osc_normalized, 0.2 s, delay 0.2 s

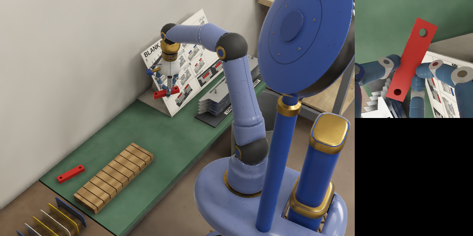R 480 -186 170, 3 9 -100, 58 -81 -5, 14, tips 0 -26 146, 8 7 142, -3 8 143. Base. Camera -226 1026 1379, 34 -63 -70, -88 -47 -1

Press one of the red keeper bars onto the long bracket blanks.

[-0.182, -0.232, 0.032, 0.016, -0.010, 0.180, 0.81, 0.000, 0.000, 0.000, 0.000, 0.000, 0.000, 0.000, 0.000, 0.000, 0.000, 0.000, 0.000]
